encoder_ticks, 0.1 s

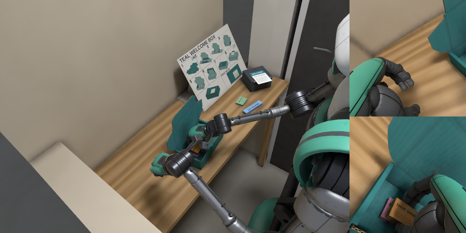R joints 30 6 -53 89 -7 -77 54, 494 36 44, 5 -1 -100, 100 -1 5, 30, tips 14 21 124, 23 66 125, 6 66 125, -11 43 56, -22 41 51. L joints 9 24 0 117 31 -83 10, 475 240 146, -1 -15 -99, -100 10 0, 32, tips 15 -24 124, 23 -71 126, 6 -71 125, -10 -40 66, -22 -39 59. Torso joints 330. Base. Camera 108 590 910, 47 -54 -70, -82 -55 -13
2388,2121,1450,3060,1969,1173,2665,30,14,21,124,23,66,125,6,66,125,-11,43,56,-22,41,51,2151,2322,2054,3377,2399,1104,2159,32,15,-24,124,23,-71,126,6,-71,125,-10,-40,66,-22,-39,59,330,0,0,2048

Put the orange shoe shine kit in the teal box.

2381,2120,1446,3041,1961,1196,2674,16,15,40,119,22,58,123,5,56,122,-11,43,56,-21,41,51,2152,2322,2054,3377,2399,1104,2159,32,15,-24,124,23,-71,126,6,-71,125,-10,-40,66,-21,-39,59,330,0,0,2048
